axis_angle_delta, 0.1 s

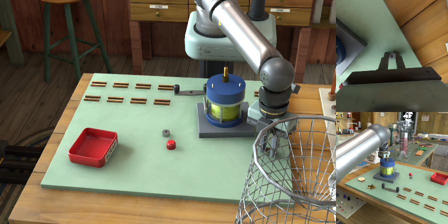R 711 174 28, 0 0 -100, 51 86 0, 19. Base. Camera 1685 81 855, -79 -13 -59, -14 99 -3

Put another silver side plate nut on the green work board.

position: 0.0 0.0 -0.1; gripper: 3.4
